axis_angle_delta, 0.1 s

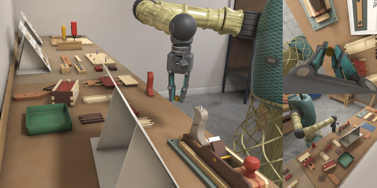R 666 -32 994, 0 0 -100, 65 -76 0, 23. Base. Camera 1278 673 1324, -52 -79 -34, -84 54 3

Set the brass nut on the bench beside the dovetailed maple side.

position: -0.2 -0.8 -4.2; rotation: -0.74 0.64 -0.19 0.1; gripper: 1.3
base: 0.0 0.0 0.0
